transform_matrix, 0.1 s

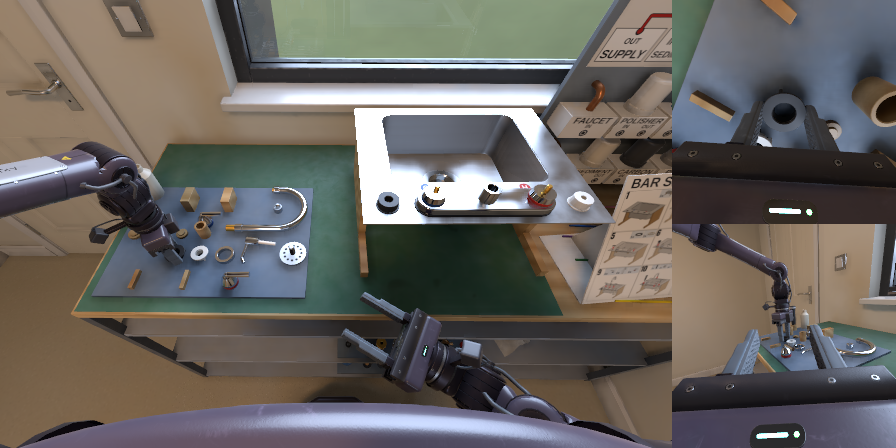R 288 -37 183, 46 86 19, 88 -47 0, 57. L 506 403 29, 0 -1 -100, 86 50 0, 46. Base. Head 0 53. Camera 128 1 648, 60 0 -80, 0 -100 0
right matrix: -0.092 0.881 0.464 0.288 -0.171 -0.473 0.864 -0.037 0.981 0.000 0.194 0.183; gripper: 0.057
left matrix: -0.503 0.865 0.000 0.506 0.865 0.503 -0.006 0.403 -0.006 -0.003 -1.000 0.029; gripper: 0.046
base: 0.000 0.000 0.000
head: 0.001 0.925

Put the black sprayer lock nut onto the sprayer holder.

right matrix: -0.097 0.864 0.494 0.298 -0.167 -0.504 0.848 -0.034 0.981 -0.001 0.193 0.184; gripper: 0.065
left matrix: -0.503 0.864 0.001 0.506 0.864 0.503 -0.007 0.404 -0.006 -0.003 -1.000 0.035; gripper: 0.037
